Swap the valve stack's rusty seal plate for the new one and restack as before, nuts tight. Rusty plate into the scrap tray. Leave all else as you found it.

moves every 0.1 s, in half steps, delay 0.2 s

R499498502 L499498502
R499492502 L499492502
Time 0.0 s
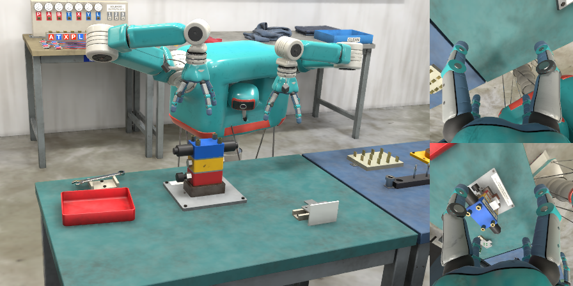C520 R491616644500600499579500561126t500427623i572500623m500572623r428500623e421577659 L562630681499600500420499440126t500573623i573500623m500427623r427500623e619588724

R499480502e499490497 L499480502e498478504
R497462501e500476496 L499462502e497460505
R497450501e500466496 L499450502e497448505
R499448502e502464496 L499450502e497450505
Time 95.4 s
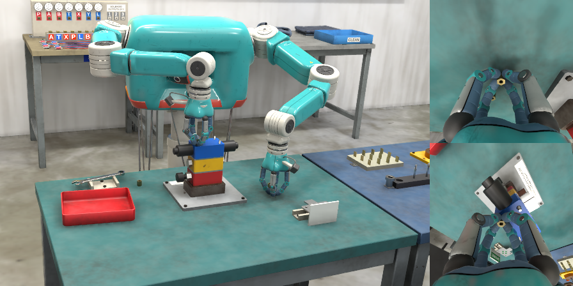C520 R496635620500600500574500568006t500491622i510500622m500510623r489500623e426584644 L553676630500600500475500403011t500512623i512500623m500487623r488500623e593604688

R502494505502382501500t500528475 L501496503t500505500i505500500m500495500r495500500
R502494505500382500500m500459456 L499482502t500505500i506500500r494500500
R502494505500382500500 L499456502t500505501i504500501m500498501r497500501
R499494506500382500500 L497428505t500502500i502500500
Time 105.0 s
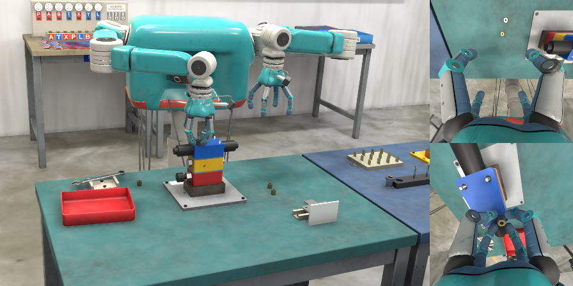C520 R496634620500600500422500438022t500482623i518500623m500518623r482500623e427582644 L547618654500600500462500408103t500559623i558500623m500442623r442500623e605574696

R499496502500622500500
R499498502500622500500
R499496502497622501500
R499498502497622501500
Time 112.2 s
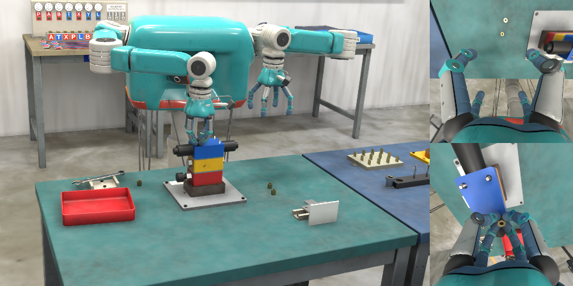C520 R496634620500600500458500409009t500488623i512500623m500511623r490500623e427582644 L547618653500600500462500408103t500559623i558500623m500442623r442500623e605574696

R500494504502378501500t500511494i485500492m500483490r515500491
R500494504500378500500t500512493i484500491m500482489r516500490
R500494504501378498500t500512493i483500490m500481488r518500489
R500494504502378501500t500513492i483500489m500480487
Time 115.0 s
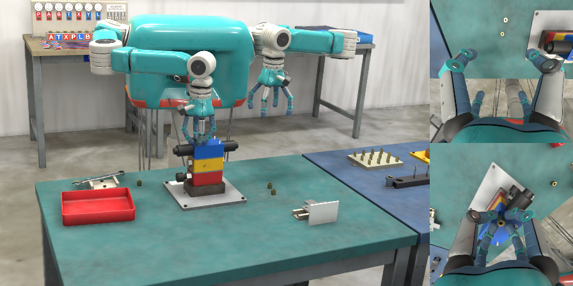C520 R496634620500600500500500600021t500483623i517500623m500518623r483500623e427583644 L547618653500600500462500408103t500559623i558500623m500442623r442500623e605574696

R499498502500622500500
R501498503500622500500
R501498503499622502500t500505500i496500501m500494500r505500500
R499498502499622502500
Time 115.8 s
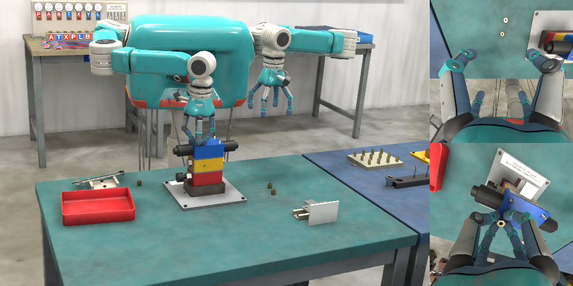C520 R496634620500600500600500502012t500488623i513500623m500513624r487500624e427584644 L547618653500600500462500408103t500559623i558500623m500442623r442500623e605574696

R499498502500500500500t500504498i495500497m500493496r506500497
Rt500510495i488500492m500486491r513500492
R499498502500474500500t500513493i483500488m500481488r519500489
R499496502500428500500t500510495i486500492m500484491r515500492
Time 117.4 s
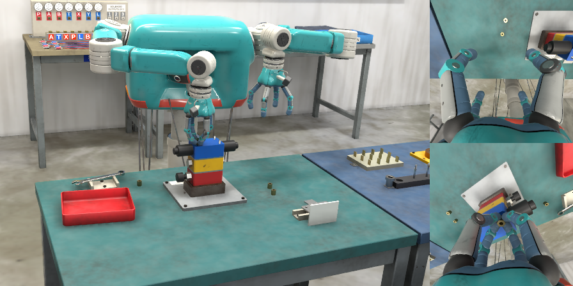C520 R496634620500600500425500566008t500489623i510500623m500511623r489500623e427582644 L547618653500600500462500408103t500559623i558500623m500442623r442500623e605574696

R498490504502382501500e497504501
R498496504500380500500
R499498502502380501500
R499496502502382501500
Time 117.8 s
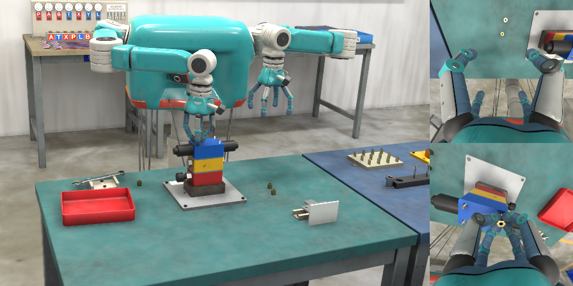C520 R496633620500600500401500485008t500489623i510500623m500511623r489500623e427582644 L548618654500600500462500408103t500559623i558500623m500442623r442500623e605574696

R498498504501382498500
R498498504501382498500
R499498502502382501500
R499496502502380501500
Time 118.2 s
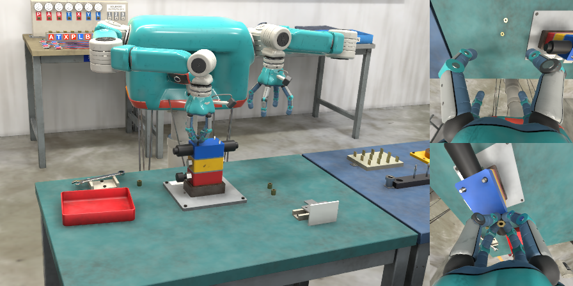C520 R496633620501600500448500415008t500489623i510500623m500511623r489500623e426582644 L547618653500600500462500408103t500559623i558500623m500442623r442500623e605574696

R498496504500380500500
R499496502500382500500
R499496502500408500500
R499496502500454500500
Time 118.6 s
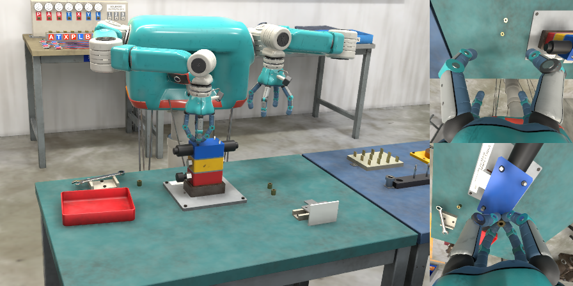C520 R496633620500600500532500405008t500489623i510500623m500511623r489500623e427582644 L547618653500600500462500408103t500559623i558500623m500442623r442500623e605574696

hold
hold
R496476505 L480500491
R485458513500502500500 L459502479
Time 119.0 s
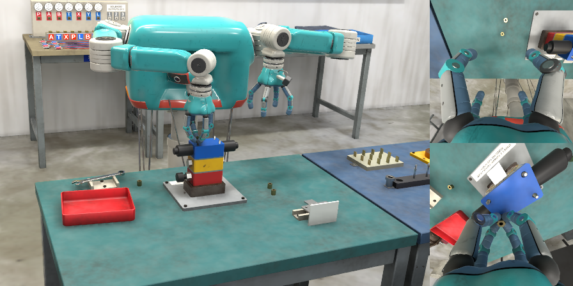C520 R496632620500600500551500414008t500489623i510500623m500511623r489500623e427582644 L547618654500600500462500408103t500559623i558500623m500442623r442500623e605574696

R459464531500512500500 L435506465
R429484553500526500500 L418510454
R411494566500546500500 L405512448498500499500
R404502572500564500500 L400512446
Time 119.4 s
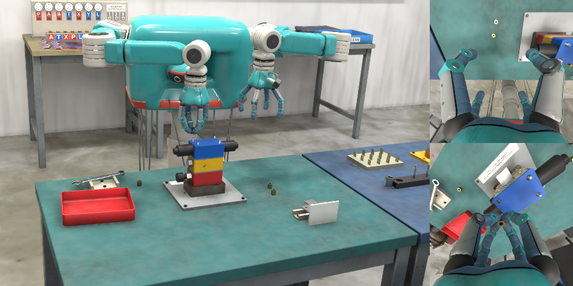C520 R488627626500600500543500410008t500489623i510500623m500511623r489500623e416579643 L535620646500600501462500408103t500559623i558500623m500442623r442500623e594576686

R406520573500578500500i481499488m499480488r519499489 L401510447
R410542568500588500500 L404512446
R430572553502594501500 L408514447
R453598538502594501500 L416518454
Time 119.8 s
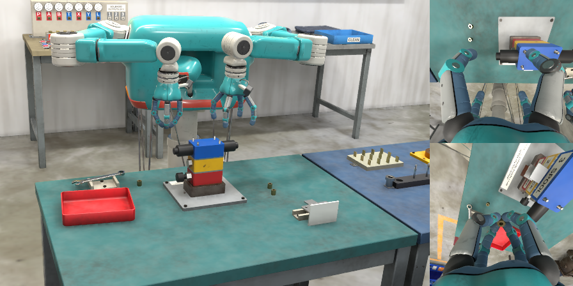C520 R467631641500600499490499401008t500489623i510500623m500511623r489500623e394580646 L514623634500600501462501408103t500559623i558500623m500442623r442500623e572577676

R477612520500592500500 L445528467
R489616508500586500500 L472532485497500501500
R497614505500574500500 L491522496
R500604504497558501500 L498506499
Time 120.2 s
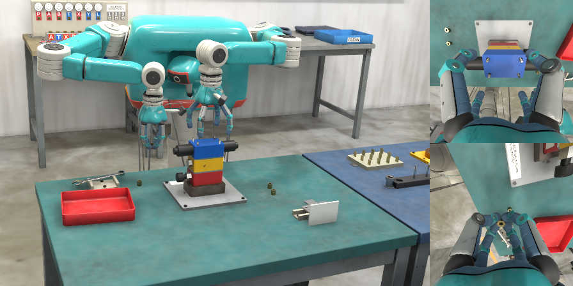C520 R461655645500600500430500429008t500489623i510500623m500511623r489500623e388594648 L501629627500600501462501408103t500559623i558500623m500442623r442500623e556579673

R499580502497538501500 L499498502498500499500
R499554502500520500500
R499534502500508500500 L501496503
R499524502
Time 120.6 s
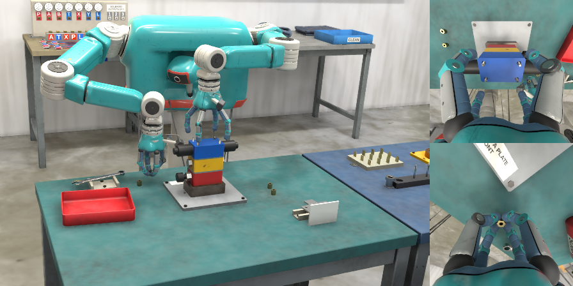C520 R461673646500600500412500453008t500489623i510500623m500511623r489500623e389605650 L501630626500600500462500408103t500559623i558500623m500442623r442500623e556580673

R499512502i481499488m499480488r519499489
R499504502i481499488m499480488r519499489
Ri481499488m499480488r519499489
R499504502500500500500i481499488m499481488r519499489
Ri481499488m499481488r519499489
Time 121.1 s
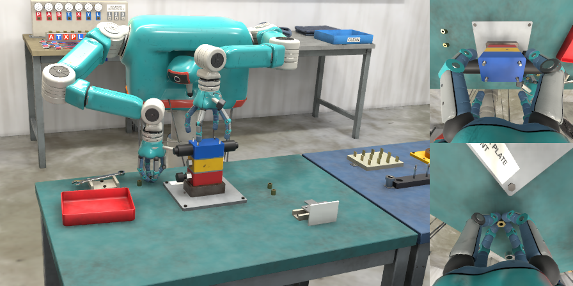C520 R461676646500600500411500454008t500490623i510500623m500511623r489500623e390607651 L501630626500600500462500408103t500559623i558500623m500442623r442500623e556580673

Ri481499488m499480488r519499489
Ri481499488m499481488r519499489 L500498500
Ri481499488m499481488r519499489 L501498498
Ri481499488m499481488r519499489
Ri481499488m499481488r519499489
Ri481499488m498481489r519499489
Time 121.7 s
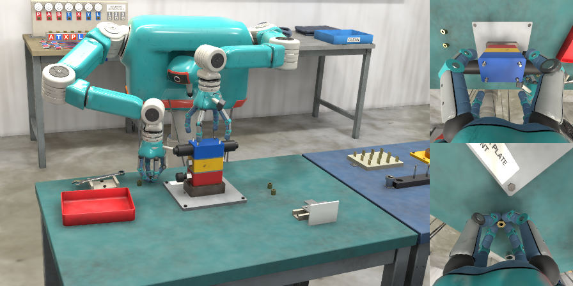C520 R461676646500600500411500454008t500490623i510500623m500511623r489500623e390607651 L501630626500600500462500408103t500559623i558500623m500442623r442500623e556580673

Ri481499488m498481489r519499489
Rt500507496i490499495m499490495r510499495 L498506504
R499502502t500499500i499500500m500499500r501500500 L497524505
R499500502t500498500i501500500m500501500r499500500 L497540505
Rt500497500i502500500m500503500r497500500 L498546504
R497498501t500497500i504500500m500504500r496500500 L499546502
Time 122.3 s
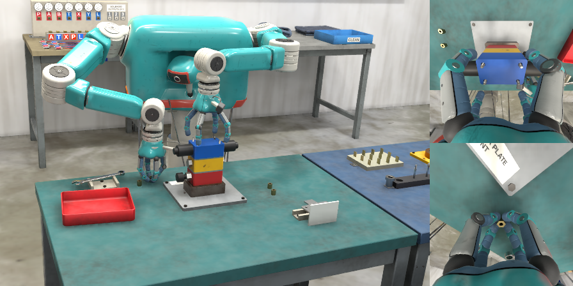C520 R461676646500600500411500454010t500488623i511500623m500512623r487500623e390607651 L501635627500600500462500408103t500559623i558500623m500442623r442500623e556583673

Rt500495500i506500500m500506500r495500500 L499544502
R499482502t500495500i507500500m500506500r495500500 L499542502
R500456500t500495500i504500500m500504500r497500500 L499538502
R499430497t500498500m500501500r499500500 L501528503t500495500i496500500m500505500r505500500
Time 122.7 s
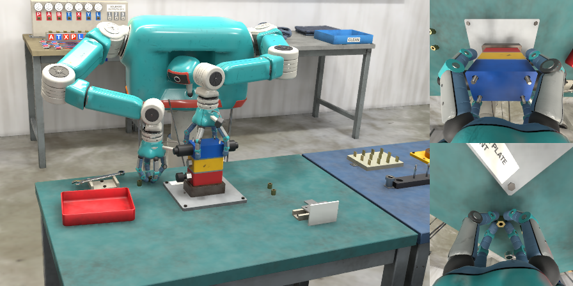C520 R461675646500600500411500454020t500483623i516500623m500516623r483500623e390606651 L501645627500600500462500408103t500559623i558500623m500442623r442500623e556588673

R497414492t500501500 L501512503
R493416486500524500500t500492500i509500500m500509500r491500500 Li496500500m500505500r505500500
R491432478500566500500t500483500i517500500m500517500r483500500 Lt500498500i496500500m500505500r505500500
R486446473500598500500t500476500i525500500m500525500r475500500 Lt500498500i496500500m500505500r505500500
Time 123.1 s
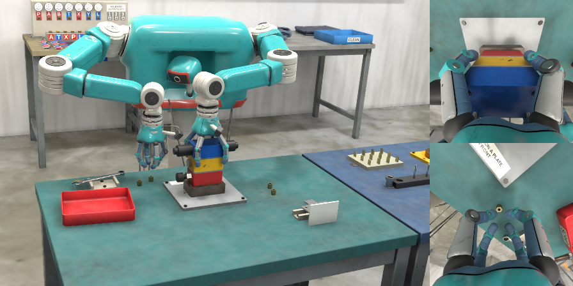C520 R460659644500600500408500460024t500481623i519500623m500519623r481500623e388597649 L501649627500600500462500408095t500554623i555500623m500446623r446500623e556590673

R484454468500608500500t500473500i528500500m500528500r472500500 Li496500500m500505500r505500500
R481456465498610499500t500475500i527500500m500528500r473500500 Lt500497500i496500500m500505500r505500500
R481458465497608501500i519500500 Lt500497500i495500500m500505500r505500500
R482458463499608502500m500511499 Lt500496500m500505500r505500500
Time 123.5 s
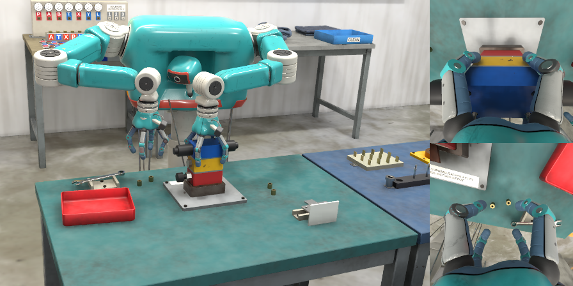C520 R457649637500600500406500534083t500451624i547500624m500548624r452500624e385594650 L501649627500600500462500408088t500552623i551500623m500451623r451500623e556590673

R482456463500608500500 Li495500500m500499500r499500500
R482458463500610500500 Lt500497500i501500500m500499500r499500500
R482458463497610501500 Lt500494499i490500499m500511499r511500499
R482458463497608501500 Lt500479497i468500493m500535492r535500492
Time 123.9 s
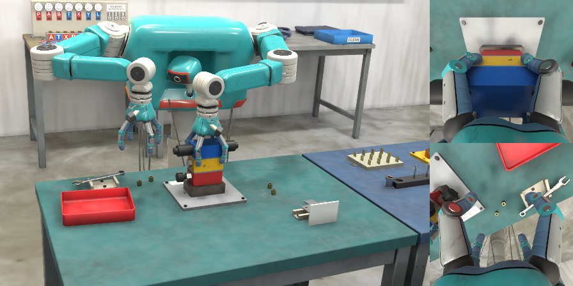C520 R453640628500600501459500591103t500442623i558500624m500558623r442500623e383590650 L501649627500600500462500408084t500549623i549500623m500451623r451500623e556590673

R481456465498608499500 Lt500466490i450500480m500551478r551500478
R481458465500608500500 Lt500462488i448500476m500553474r553500474
R481456465500608500500 Lt500463487
R483458465499610502500 Lr551500475
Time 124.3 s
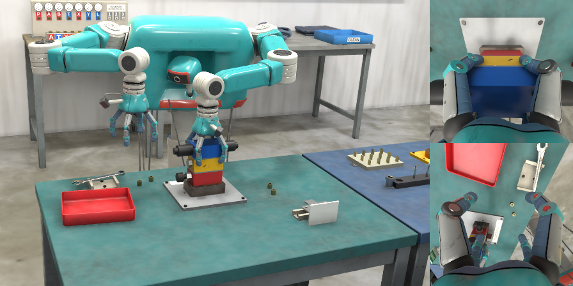C520 R449632620500600500537500593103t500442623i558500623m500558623r442500623e383586650 L501649627500600500462500408077t500546623i546500623m500456623r456500623e556590673

R484462468499610502500 L499496502m500551475
R489470477500584500500 Lt500464488
R494484490500542500500
hold
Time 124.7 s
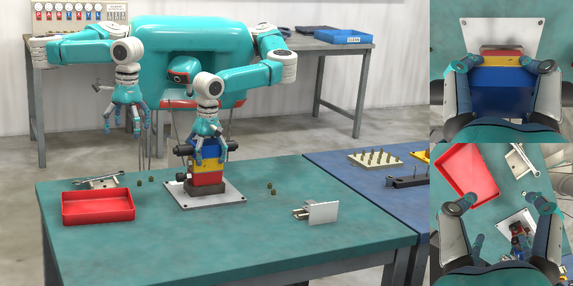C520 R446624613500600501590500543103t500442623i558500623m500558623r442500623e384582649 L501649627500600500462500408076t500545623i545500623m500456623r456500623e556590673

hold
hold
hold
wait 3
L498484504
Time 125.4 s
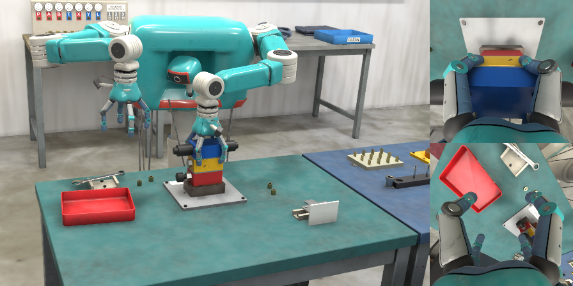C520 R446624613500600500592500539103t500442623i558500623m500558623r442500623e384582649 L501649627500600500462500408076t500545623i545500623m500456623r456500623e556590673

L498472504
L499460502
L499450502
L498428504
L497414501
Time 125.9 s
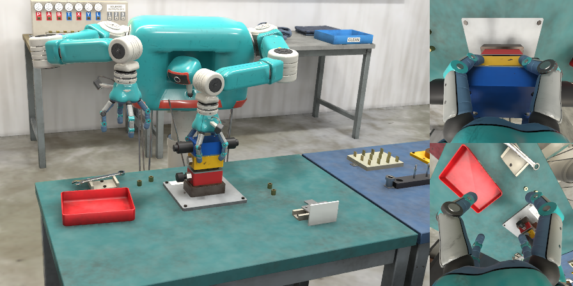C520 R446624613500600501592500539103t500442623i558500623m500558623r442500623e384582649 L501645627501600500462500408076t500545623i545500623m500456623r456500623e556588673

L499410502
L500414504
L509418509
L522428519
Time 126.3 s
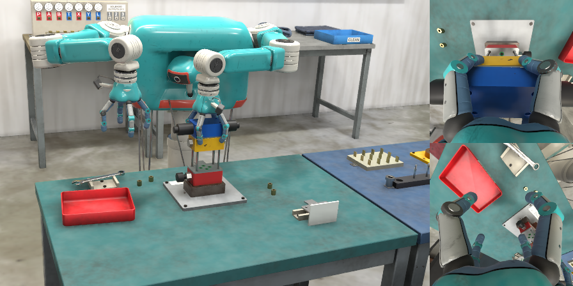C520 R446624613500600501592500539103t500442623i558500623m500558623r442500623e384582649 L501629627500600500462500408076t500545623i545500623m500456623r456500623e557579673

L548452538
L573476557502500501500
L588490566
R501496503 L590490567i449499476r551499475
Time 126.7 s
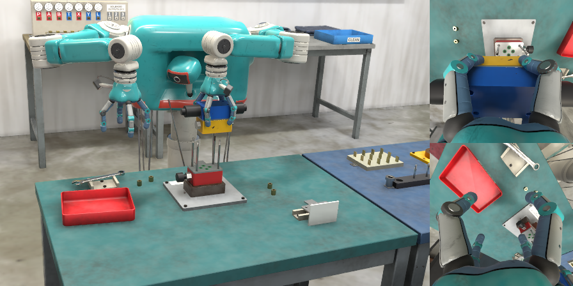C520 R446624613500600501592500539103t500442623i558500623m500558623r442500623e384582649 L510621634500600500461500408076t500545623i545500623m500456623r456500623e569575675

L587488568
L587488568
L589490569i449499476r551499475
L587498568502500501500i449499476r551499475
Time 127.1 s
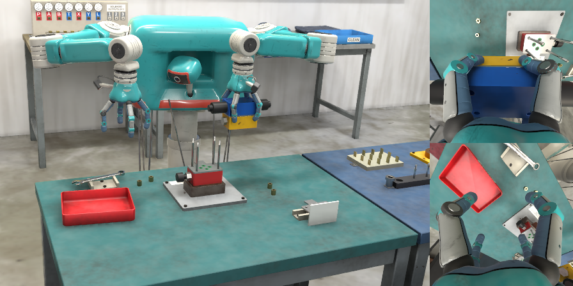C520 R446624613500600501592500539103t500442623i558500623m500558623r442500623e384582649 L530621648500600499461500408076t500545623i545500623m500456623r456500623e591575684

L576518558i449499476r551499475
L562542547i449499476r551499475
L538566531i449499476r551499475
L516580517i449499476r551499475
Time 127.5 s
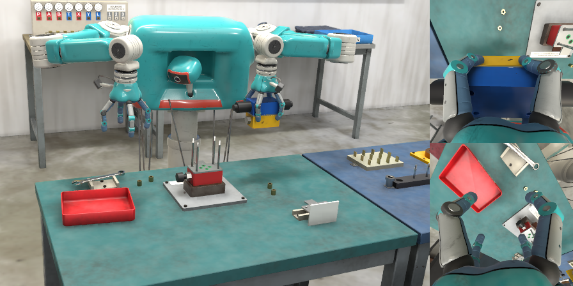C520 R446624613500600501592500539103t500442623i558500623m500558623r442500623e384582649 L546627660500600500462500408076t500545623i545500623m500456623r456500623e607579698

L503584508i449499476r551499475
L498584504i449498476r551499475
L498584504i449498476r551498475
L498580504i449498476r551498475
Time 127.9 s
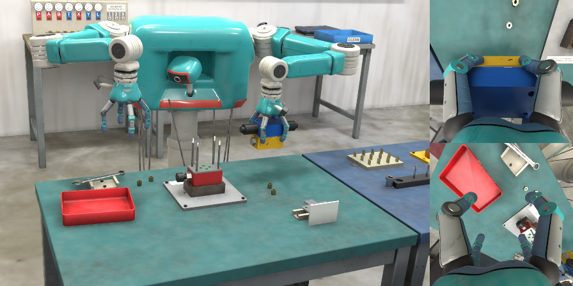C520 R446624613500600501592500539103t500442623i558500623m500558623r442500623e384582649 L549648661500600500462500408076t500545623i545500623m500456623r456500623e609589700

L498566504i449498476r551498475
L498548504i449498476r551498475
L498530504
L499516502
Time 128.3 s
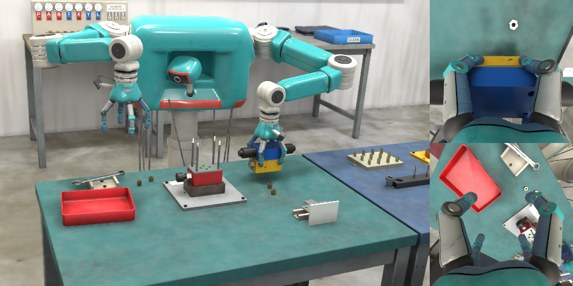C520 R446624613500600501592500539103t500442623i558500623m500558623r442500623e384582649 L549665661500600500462500408076t500545623i545500623m500456623r456500623e608599700

L499510502
L498506504
L498500504
hold
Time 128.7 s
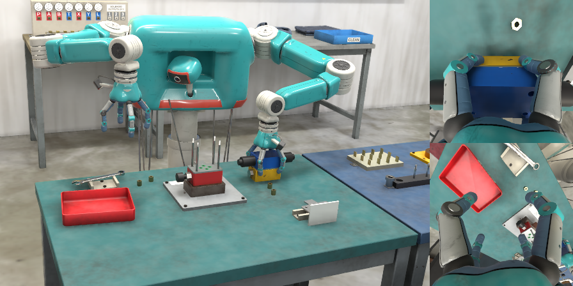C520 R446624613500600501592500539103t500442623i558500623m500558623r442500623e384582649 L549670661500600500462500408076t500545623i545500623m500456623r456500623e607602701

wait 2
L499500502t500472493i459500486m500541485r541500485
Lt500490499i485500498m500515498r515500498
Lt500501500i501500500m500499500r499500500
L501500503t500502500i502500500m500498500r498500500
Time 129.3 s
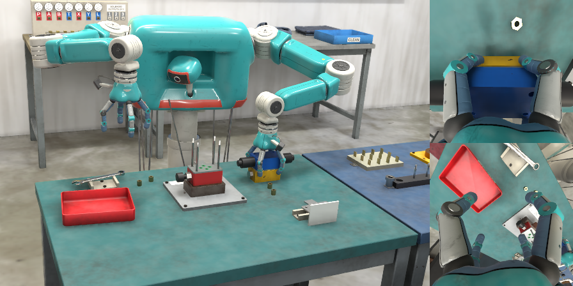C520 R446624613500600500592500539103t500442623i558500623m500558623r442500623e384582649 L549670661501600499462500408077t500546623i546500623m500456623r456500623e607602701

Lt500503500i503500500m500498500r498500500
Lt500503500i503500500m500497500r497500500
Lt500511500i511500500m500488500r488500500
Lt500512500i513500500m500486500r486500500
Lt500508500i508500500m500490500r490500500
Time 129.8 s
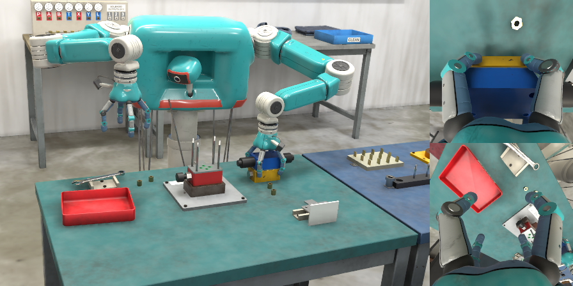C520 R446624613500600501592500539103t500442623i558500623m500558623r442500623e384582649 L549671662501600500462500408086t500550623i550500623m500451623r451500623e607603701

Lt500502500i502500500m500497500r497500500
Lt500498500m500501500r501500500
hold
L499492502i499500500
L499472502
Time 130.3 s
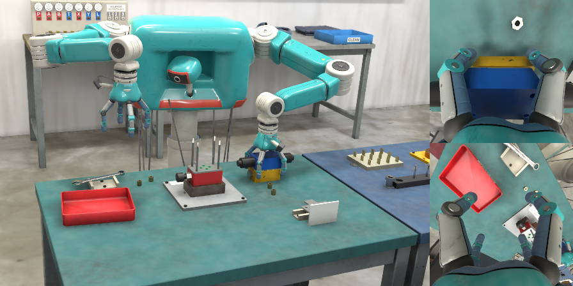C520 R446624613500600501592500539103t500442623i558500623m500558623r442500623e384582649 L549671662500600500462500408104t500559623i559500623m500441623r441500623e607603701

L500448500
L500422500
L500402500t500496500i496500500m500504500r504500500
L501388498t500489500i488500500m500512500r512500500
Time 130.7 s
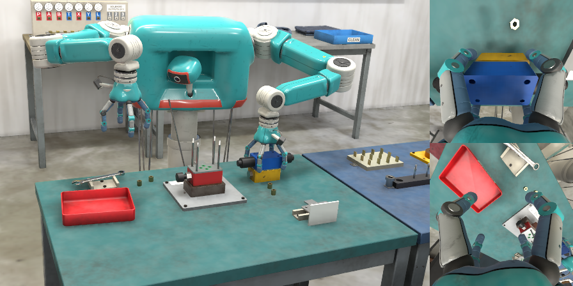C520 R446624613500600501592500539103t500442623i558500623m500558623r442500623e384582649 L549661661500600500462500408104t500558623i559500623m500441623r441500623e608597700

L500384496i488500500m500512500r512500500
L501384494t500491500i488500500m500512500r512500500
L501390494i488500500m500512500r512500500
L502412496t500496500i488500500m500512500r512500500
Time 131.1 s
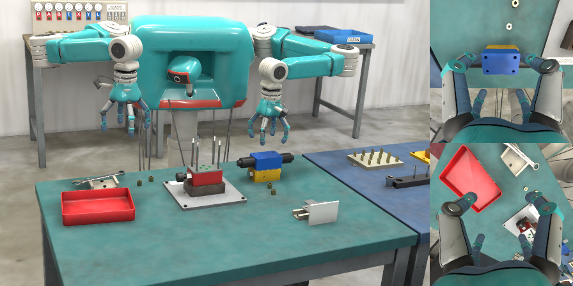C520 R446624613500600500592500539103t500442623i558500623m500558623r442500623e384582649 L549637661500600500461500408082t500548623i547500623m500453623r453500623e609585700

L501438498t500495500i488500500m500512500r512500500
L500466500t500493500i488500500m500512500r512500500
L500486500t500489500i488500500m500512500r512500500
Lt500488500i488500500m500512500r512500500
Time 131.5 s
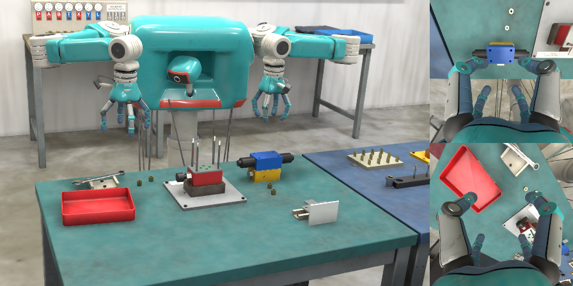C520 R446624613500600500592500539103t500442623i558500623m500558623r442500623e384582649 L549624660500600500461500408063t500542623i534500623m500466623r466500623e609578699

Lt500488500i489500500m500511500r511500500
Lt500488500i494500500m500506500r506500500
Lt500489501i495500500m500505500r505500500
L499500502t500492497i486500494m500514494r514500494
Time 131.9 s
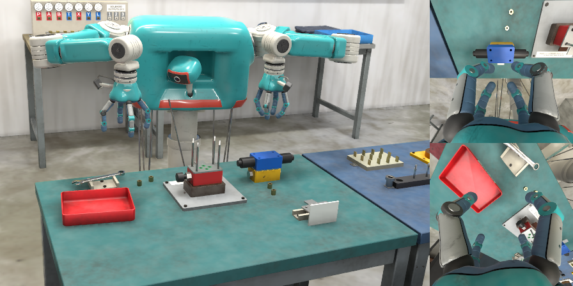C520 R446624613500600501592500539103t500442623i558500623m500558623r442500623e384582649 L549623660500600500461500408037t500528623i522500623m500478623r478500623e609578699

Lt500498500i498500500m500502500r502500500
Lt500493497i491500496m500509496r509500496
Lt500485493i483500490m500517490r517500490
Lt500500501i501500500m500499500r499500500
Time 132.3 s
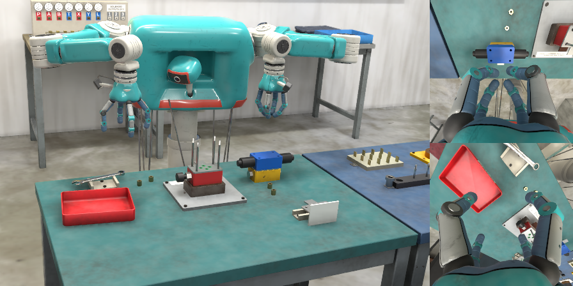C520 R446624613500600500592500539103t500442623i558500623m500558623r442500623e384582649 L549624660500600500461500408022t500520622i515500621m500485622r485500622e609578699

Li509500504m500491504r491500504
L499498502499500502500
L495500502500502504500t500503502e503494504
L488502503499506506500
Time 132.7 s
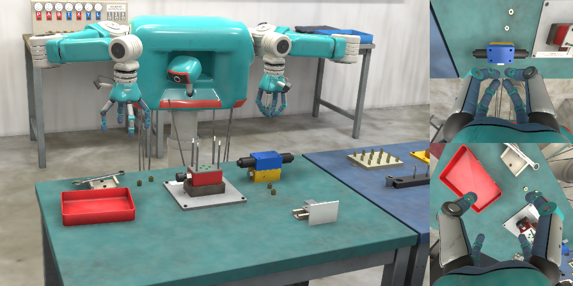C520 R446624613500600500592500539103t500442623i558500623m500558623r442500623e384582649 L549624660500600500461500408022t500519623i516500622m500483622r484500622e609578699

L478504505500512509500
L468508507499518515500e497508496
Re500498500 L461510508500522520500e500502500
L453512511499526526500e498504499
